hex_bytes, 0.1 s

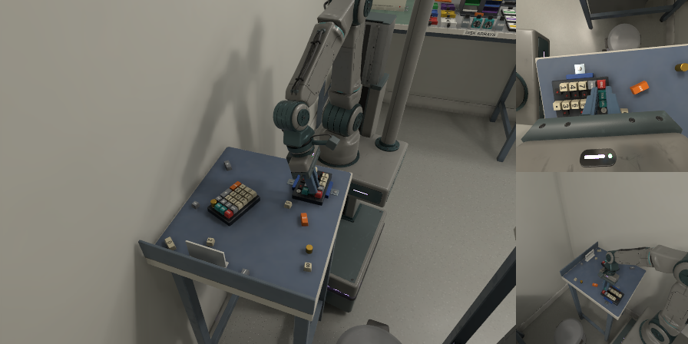R 126 659 679, 29 95 -11, -36 1 -93, 14. Base. Camera 1563, -3 66 75, 100 4 0

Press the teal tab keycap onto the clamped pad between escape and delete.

7EC804823800800800FFF800800800
